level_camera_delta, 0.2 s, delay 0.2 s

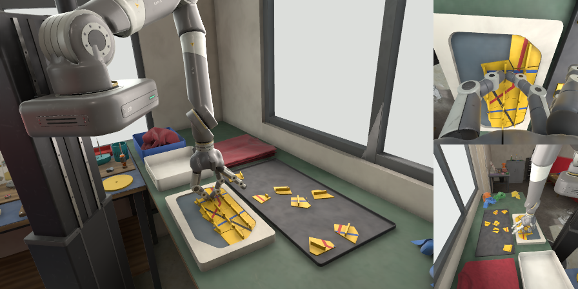R -68 510 833, -1 100 0, 91 0 41, 0, tips 0 -13 175, 30 122 159, 0 9 178, -30 121 160. Base. Camera 560, -3 36 93, 100 8 0

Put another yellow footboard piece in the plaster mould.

R500497500500500500514t500490500i500500500m500512500r500501499 B500500500
